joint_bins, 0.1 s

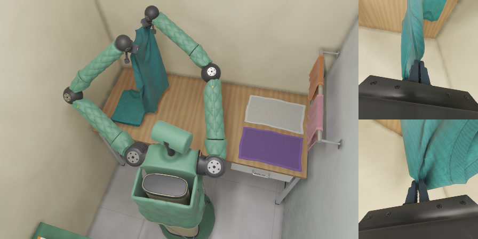R joints 122 -5 -81 50 -80 81 -160, 864 310 1550, 44 37 -82, -65 76 0, 6. L joints 134 57 -79 109 95 -113 45, 604 347 1570, 56 15 -82, 2 98 20, 2. Torso joints 671. Base. Camera -530 -289 2698, 51 18 -84, 19 -98 -10

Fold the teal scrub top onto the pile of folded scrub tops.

128 125 129 126 129 128 127 15 128 130 129 129 128 126 128 1 128 129 129 126
